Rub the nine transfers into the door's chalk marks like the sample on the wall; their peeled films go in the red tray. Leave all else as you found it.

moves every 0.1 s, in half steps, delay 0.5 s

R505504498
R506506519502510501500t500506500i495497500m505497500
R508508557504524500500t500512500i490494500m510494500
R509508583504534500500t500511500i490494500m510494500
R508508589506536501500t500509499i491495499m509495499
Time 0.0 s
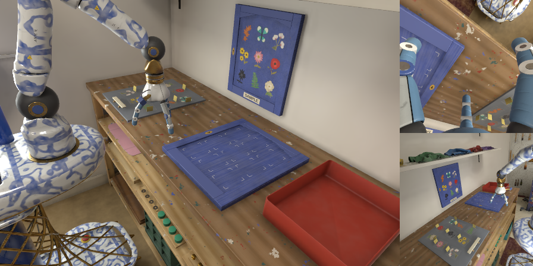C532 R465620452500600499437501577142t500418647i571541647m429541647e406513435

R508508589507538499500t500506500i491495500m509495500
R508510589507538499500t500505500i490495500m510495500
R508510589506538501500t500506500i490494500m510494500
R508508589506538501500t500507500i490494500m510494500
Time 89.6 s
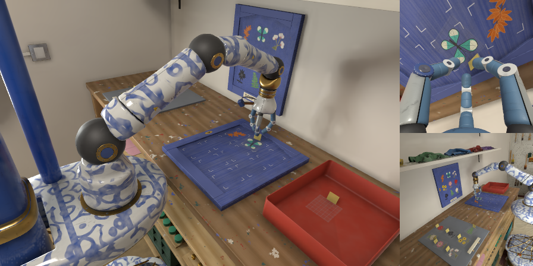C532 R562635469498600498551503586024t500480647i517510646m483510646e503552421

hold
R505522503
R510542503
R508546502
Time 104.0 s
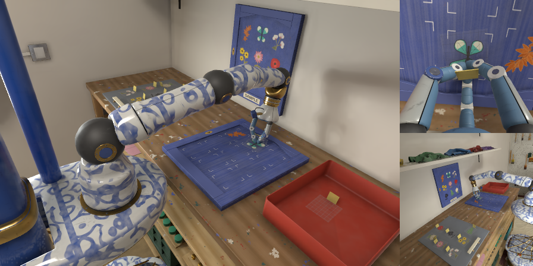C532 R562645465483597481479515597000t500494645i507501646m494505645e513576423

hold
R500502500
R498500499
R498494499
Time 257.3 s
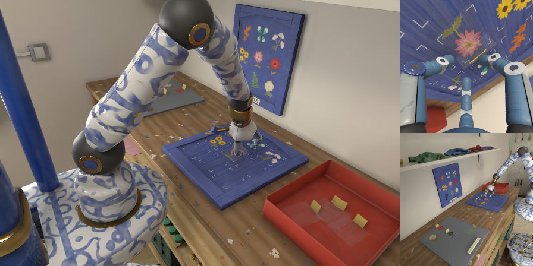C532 R543639442514593535544463582043t500470646i526515647m475515647e498529370

R496506500499476518500e534532471
R500508500502472526500
R499510502503474527500
R498510504504474530500
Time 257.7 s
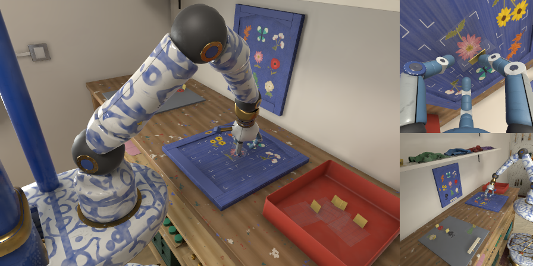C532 R542639442511593536543463582043t500470646i526515647m475515647e500530368

R497510505503474529500
R496510507502476526500
R494508511502478522500
R495508513501480519500
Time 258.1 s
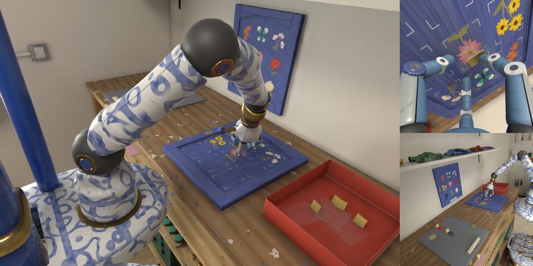C532 R541640442492593537534468588043t500470646i526515647m475515647e509540362

R494508515499480515500
R491508516490478501500
R490506515485476485500
R492504511484480475500
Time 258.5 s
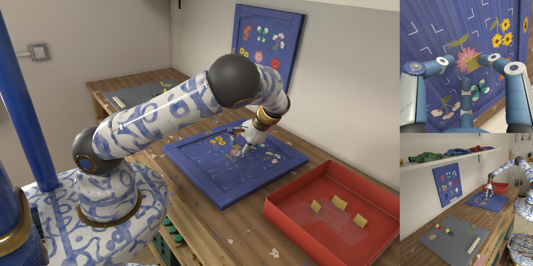C532 R540641443468588535524472593043t500470646i526515647m475515647e518552362

R496504507486486472500
R496506503486490472500
R496508503486492472500
R496508503487492470500
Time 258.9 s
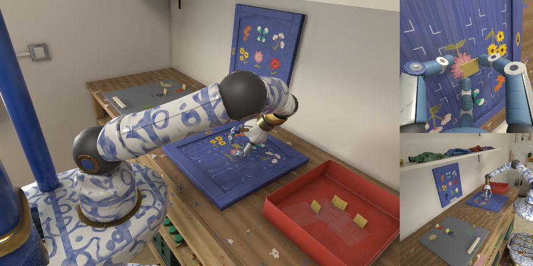C532 R538642446458587525511477597043t500470646i526515647m475515647e520556370

R496508503487492470500
R495508502486494472500
R495508502488496473500
R496504503492496482500
